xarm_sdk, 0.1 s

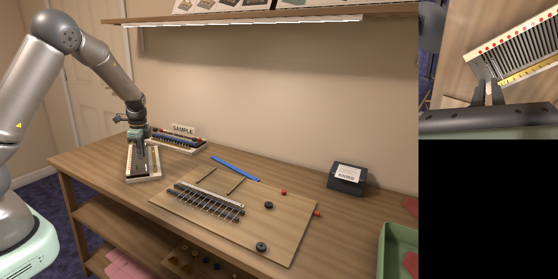R 521 21 904, 0 0 -100, 90 44 0, 11. Base. Camera -67 -711 1343, 76 52 -38, 57 -82 0
arm.set_servo_cartesian([520.9, 21.3, 903.9, 179.8, 0.0, 116.3])
arm.set_gripper_position(82)
base.move(0.0, 0.0, 0.0)

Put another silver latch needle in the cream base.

arm.set_servo_cartesian([523.6, -20.5, 909.3, 180.1, -0.2, 94.7])
base.move(0.0, 0.2, 0.0)
